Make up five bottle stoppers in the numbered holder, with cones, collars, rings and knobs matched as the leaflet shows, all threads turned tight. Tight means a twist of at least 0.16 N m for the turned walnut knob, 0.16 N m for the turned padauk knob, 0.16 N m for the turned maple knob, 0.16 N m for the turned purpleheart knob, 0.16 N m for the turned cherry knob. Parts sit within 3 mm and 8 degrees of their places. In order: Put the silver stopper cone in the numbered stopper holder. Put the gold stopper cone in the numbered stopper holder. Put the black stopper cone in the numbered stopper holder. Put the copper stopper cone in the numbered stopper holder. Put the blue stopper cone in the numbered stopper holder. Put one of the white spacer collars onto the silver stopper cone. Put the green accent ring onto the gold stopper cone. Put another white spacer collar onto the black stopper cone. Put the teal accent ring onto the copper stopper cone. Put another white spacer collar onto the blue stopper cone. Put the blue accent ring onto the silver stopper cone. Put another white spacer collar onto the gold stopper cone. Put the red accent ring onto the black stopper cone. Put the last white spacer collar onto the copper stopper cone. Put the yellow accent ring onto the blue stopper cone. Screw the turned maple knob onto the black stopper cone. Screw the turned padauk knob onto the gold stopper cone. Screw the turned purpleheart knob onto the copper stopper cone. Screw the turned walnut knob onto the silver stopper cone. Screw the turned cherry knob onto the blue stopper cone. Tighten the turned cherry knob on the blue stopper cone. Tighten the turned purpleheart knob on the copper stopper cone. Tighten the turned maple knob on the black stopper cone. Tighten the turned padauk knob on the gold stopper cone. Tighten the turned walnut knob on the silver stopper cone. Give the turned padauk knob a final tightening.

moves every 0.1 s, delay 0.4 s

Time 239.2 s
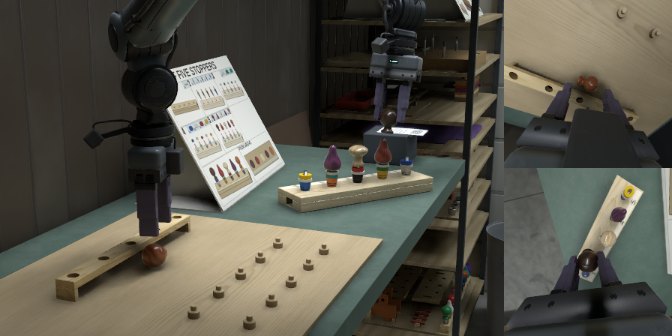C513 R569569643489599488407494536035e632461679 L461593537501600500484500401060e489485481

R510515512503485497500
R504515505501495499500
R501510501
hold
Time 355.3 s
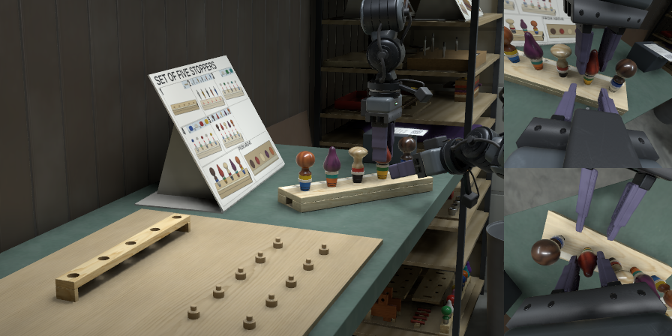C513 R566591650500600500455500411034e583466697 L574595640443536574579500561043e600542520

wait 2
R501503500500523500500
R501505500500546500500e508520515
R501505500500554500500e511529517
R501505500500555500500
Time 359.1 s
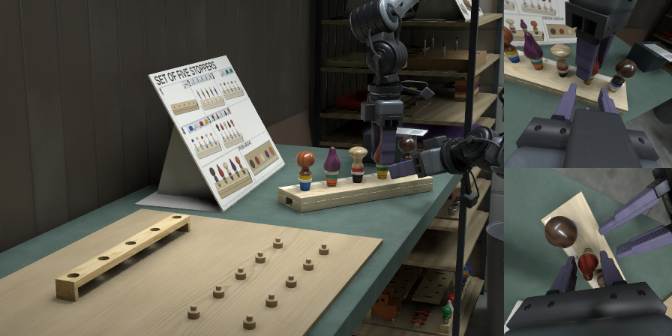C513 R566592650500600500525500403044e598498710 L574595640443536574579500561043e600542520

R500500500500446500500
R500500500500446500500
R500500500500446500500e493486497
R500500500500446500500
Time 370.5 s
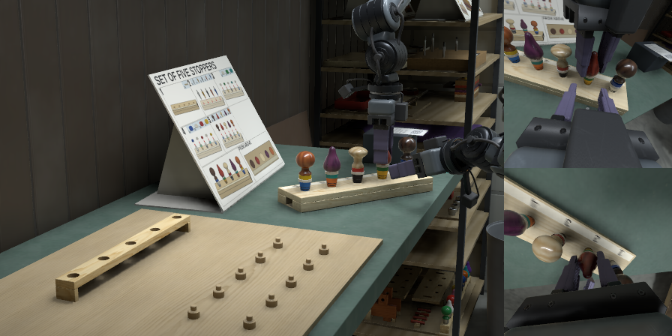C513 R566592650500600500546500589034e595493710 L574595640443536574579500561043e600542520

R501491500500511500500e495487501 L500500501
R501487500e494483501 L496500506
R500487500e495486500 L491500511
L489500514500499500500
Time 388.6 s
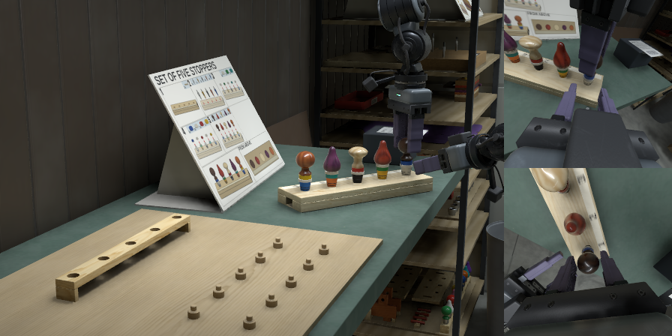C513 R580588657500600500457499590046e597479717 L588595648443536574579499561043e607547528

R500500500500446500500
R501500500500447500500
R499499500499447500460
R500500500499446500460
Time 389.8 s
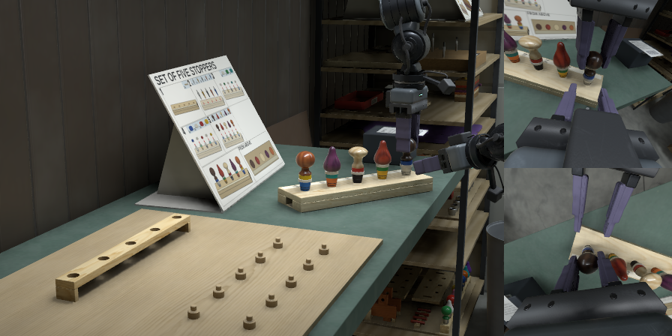C513 R580588657500600500447500415036e593470713 L588595648443536574579499561043e608546528

hold
R500501500500523500500
R500502500500546500500
R500502500500553500500e505510505
R500502500500554500500
R500502500500554500500
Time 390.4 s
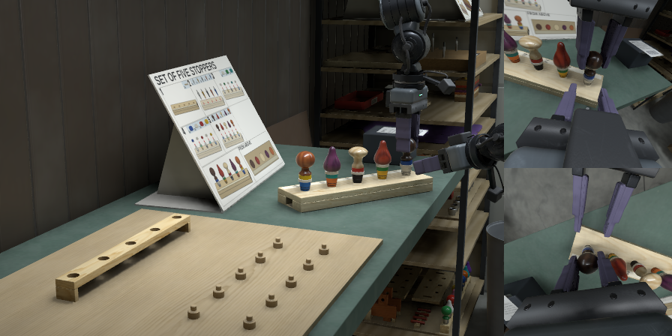C513 R580588657500600500443500418036e592470713 L588595648443536574579499561043e608546528

R500502500500555500500
R500502500500555500500
R500502500500555500500e505509504
R500502500500554501500
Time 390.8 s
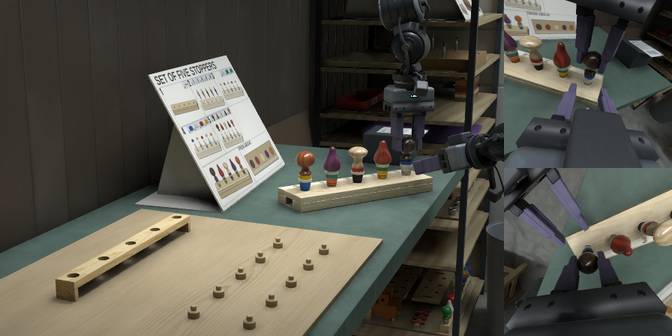C513 R580588657500600500401500484036e595474715 L588595648443536574579499561043e608546528

R500502500500554501500
R500502499500555500500
R500502499500555500500
R500502499500554500500e505510503
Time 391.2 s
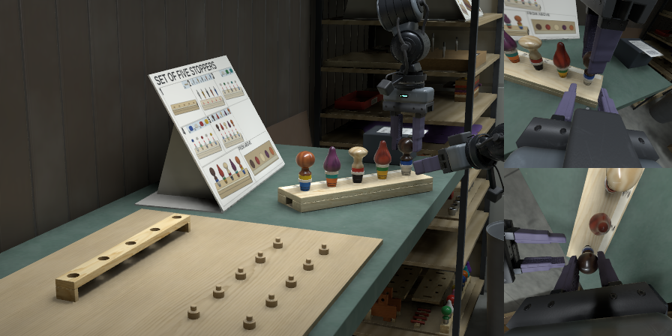C513 R580588657500600500422500562036e597478717 L588595648443536574579499561043e608546528

R500502499499554500500
R500502499499555500500
R500502499500555500500e505509502
R500502499500554501500
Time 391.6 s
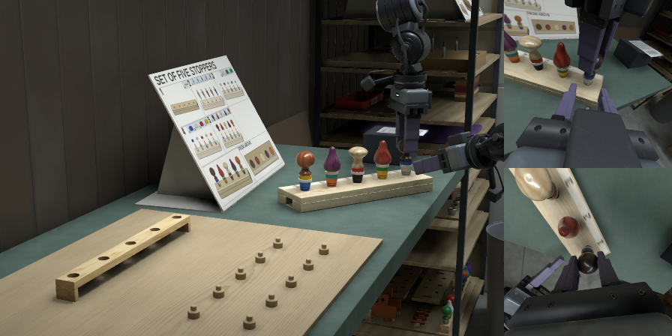C513 R580588657500600501493499600036e600483719 L588595648443536574579499561043e607546528

R500502499500554501500
R500502499499555500500e505508501
R500502499499555500500
R500502499500554501500
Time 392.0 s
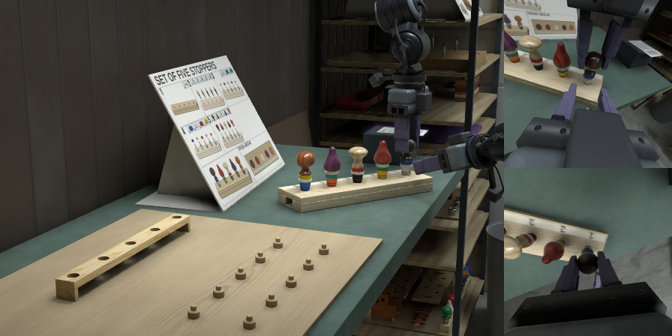C513 R580588658500600501569499572036e602487720 L588594648443536574579499561043e607547528

R499502499500554501500
R499502499499555501500e504505501
R499502499500554501500e498497500
R499502499500554500500
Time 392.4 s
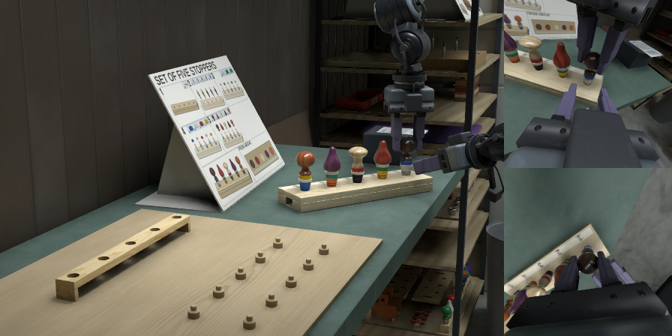C513 R581588658501600500600499498036e604491720 L588595648443536574579499561043e607546528

R499502499500555500510e502504500
R499502500500555501500
R499502500500551501500
R500502500500532500500
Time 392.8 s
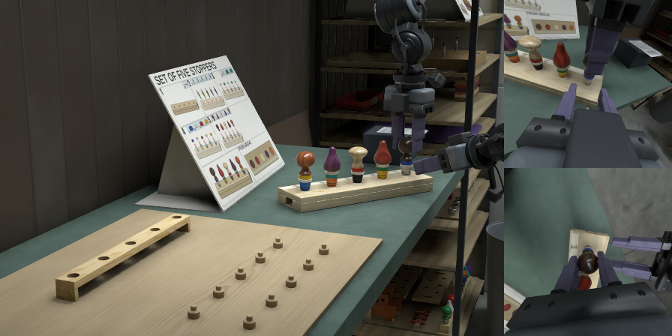C513 R581588657500600500566500425036e605492720 L588595648443536574579499561043e607547528

R500501500500507500500
R500500499500479500500
R500499499500457500500e495492500
R500499500500448500500
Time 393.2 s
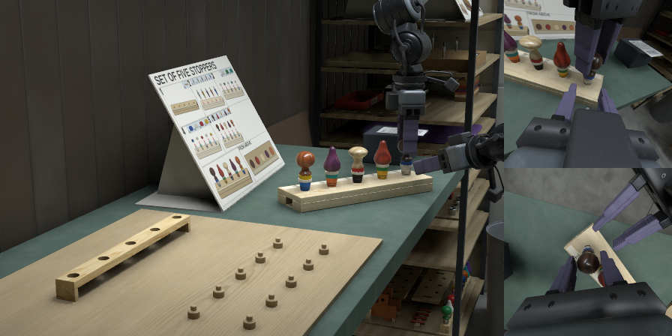C513 R580588657500600500495500400046e607495721 L588595648443536574579499561043e607546528

R500500500500448500500
R500500500500448500500e496492500
R500500500500447500500
R500500500500447500500
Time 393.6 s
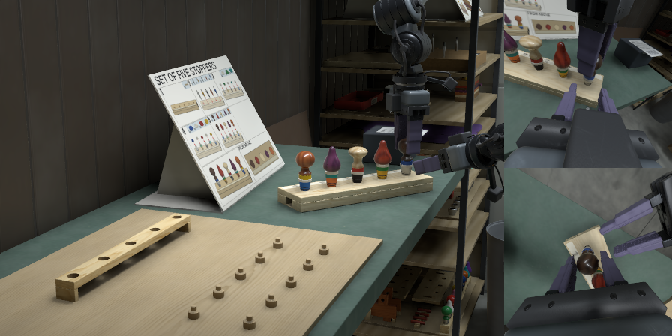C513 R580588657500600500545500411046e605493720 L588595648443536574579499561043e607547528

R500500500499448500500e496490500
R500499500500448500500
R499499501500448500500
R500500500500447500500
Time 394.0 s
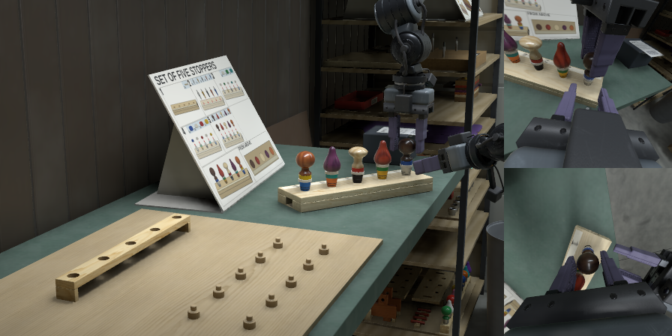C513 R580588657500600500592500461046e604491720 L588594648443536574579499561043e607546528

R501500500500447500500e495491498
R500500499500448500500
R499500500500448500500
R500500501500447500500e495490498
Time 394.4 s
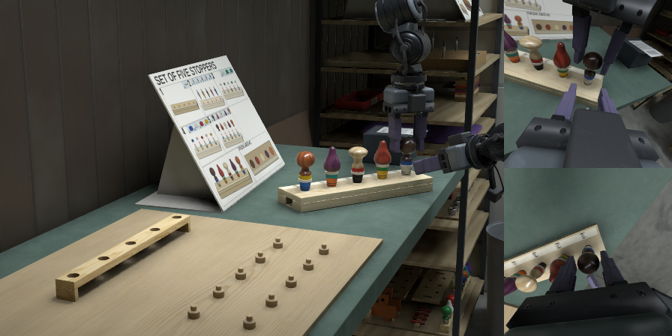C513 R580588657500600500592500539046e602487720 L588595648443536574579499561043e607546528

R500499500500447500500
R500499500499447500500
R500500500499448500500e495488497
R500500500500448500500
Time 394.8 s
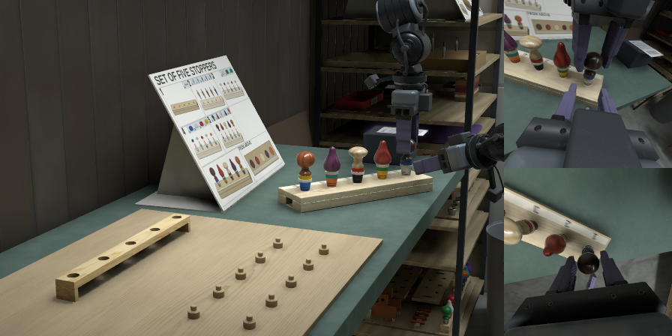C513 R580588657500600500535500594046e600483718 L588595648443536574579499561043e607546528

R500499500500447500500
R501500500500448500500
R500500500500448500500
R500500500500448500500e500499501
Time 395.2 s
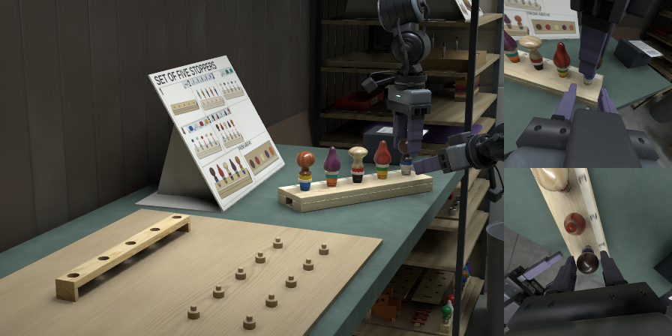C513 R580588657500600500447500585046e596477716 L588594648443536574579499561043e607546528

R499499500500447500460
R500500500500447500460e500500500
R499499500500452500460e501500502
R501500501500470500500
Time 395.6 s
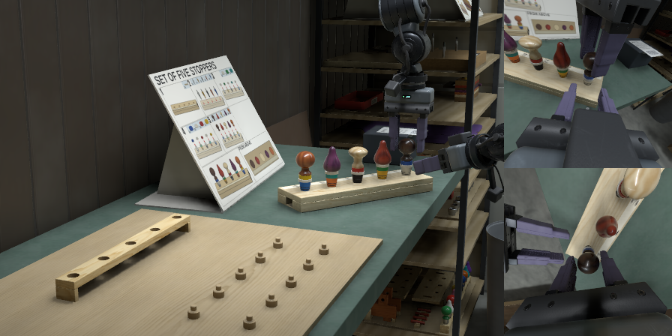C513 R580588657500600500405500530046e595475715 L588595648443536574579499561043e607546528

R500500501500489500490
R500500500500499500490
R500500500500501500490
hold
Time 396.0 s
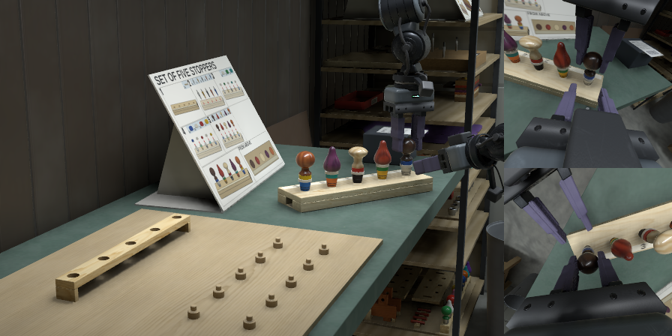C513 R580588657500600500409500458036e595475715 L588595648443536574579499561043e607546528

hold
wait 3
R500501500500523500500
R500502500500546500500
R500503500500553500500
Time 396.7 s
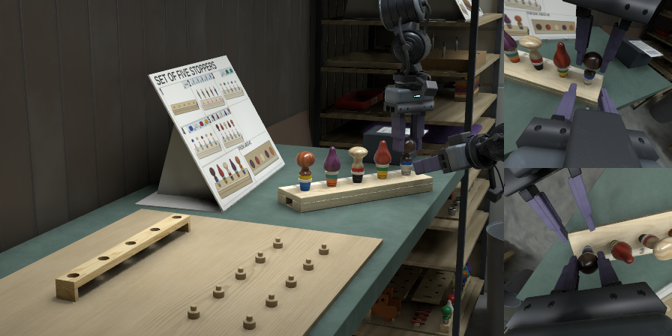C513 R580588657500600500411500455035e595475715 L588595648443536574579499561043e607546528

R500502500500553500500
R500502500500553500500
R501502500500554500500
R501502500500554500500e505509503
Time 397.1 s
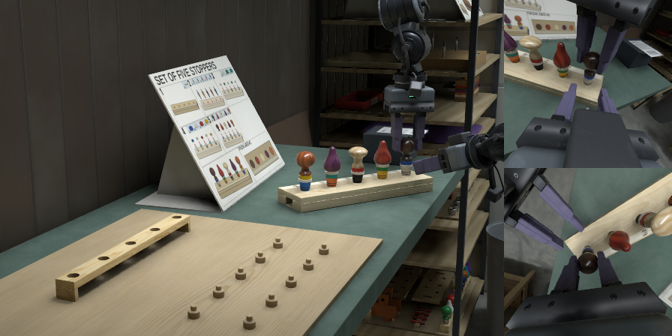C513 R580588657500600500400500498035e596477716 L588595648443536574579499561043e607546528

R501502500499554500500
R501502499499553500500
R501502499500553500500
R500502499500554500500e504508502
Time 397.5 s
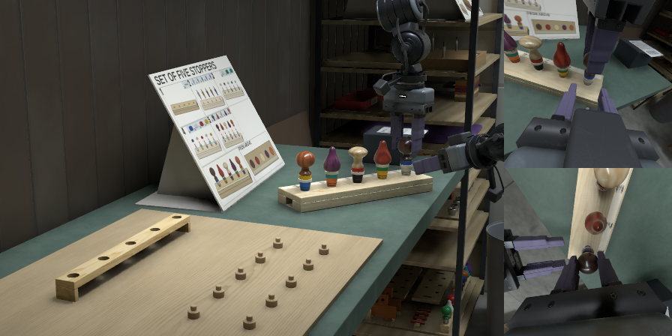C513 R580588657500600501430500571035e599482718 L588595648443536574579499561043e607546528

R500502499499554500500
R500502499499553500500
R500502498500553500500
R500502498500554500500e503508500
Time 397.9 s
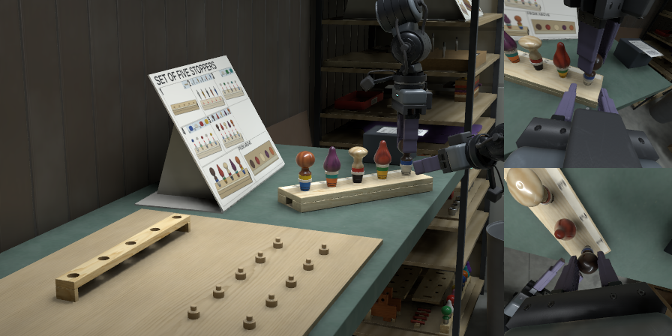C513 R580588658500600501503499600035e602486719 L588595648443536574579499561043e607546528

R500501499499550501500
R500496499499531501500
R499490499 L499500501
R499486499500502500500e497489501 L495500505
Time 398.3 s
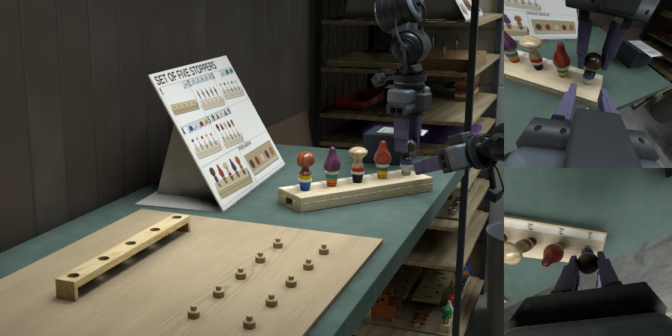C513 R580588658500600501575499566035e603489720 L588595648443536574579499561043e607546528

R500488499e496488501 L492500510500500501500
R500493500e498493501 L489500513
Re499497500 L488500515
L488500515
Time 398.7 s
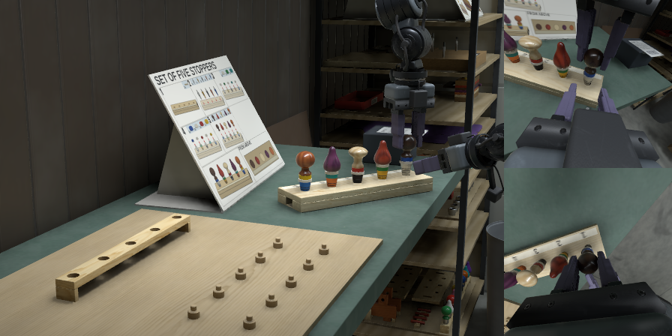C513 R580585657500600500594500534035e605490721 L588595648443536574579499561043e607547528

L489499514499500500500
L491500511
L493500509500500500460
L496500505500500500460
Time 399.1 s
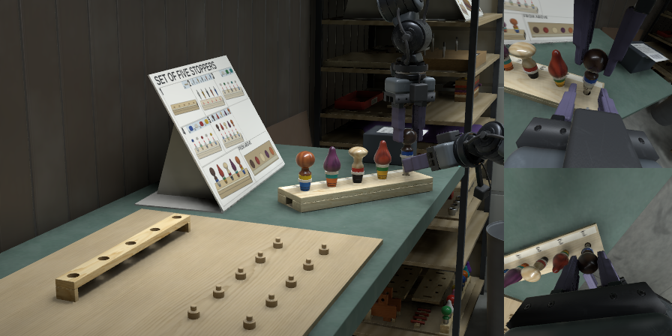C513 R581583657500600500594500534035e604487721 L583595654443535574579500561043e606546533

L499500501500500500460
hold
L500500500500500500467
hold
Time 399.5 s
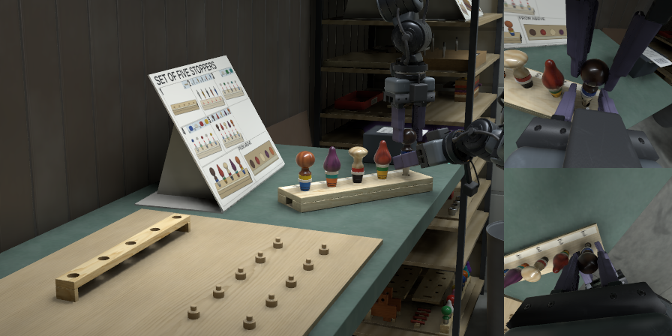C513 R580583657500600500594500534035e603487721 L579594659443536574579500561043e605546537

hold
hold
hold
hold
R500499500500516500500e499498500
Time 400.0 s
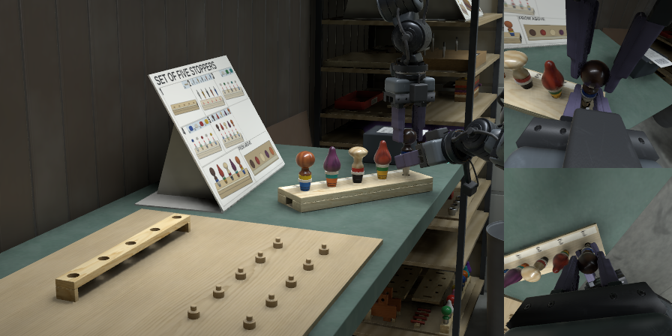C513 R581583657500600500594500534035e604487721 L579594659442536573579501561026e605546537

R500499500500533500500e497493500
R499500500500539500500
R499500500500540500500
R500500500500540500500
R500499500500537500500
R500499500500522500500e501501501
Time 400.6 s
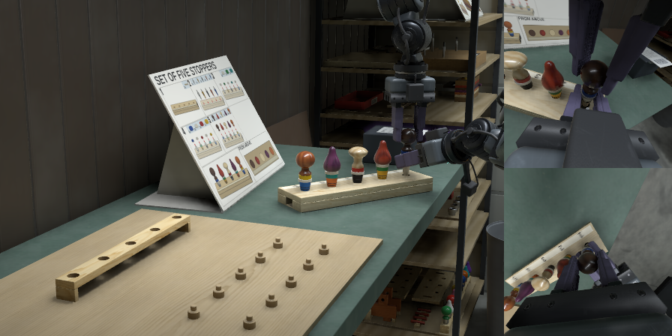C513 R581583657500600500600500503035e603485721 L579594659443536574579500561026e605546537

R499500500500508501500
hold
hold
R500499500500518500500e496491499
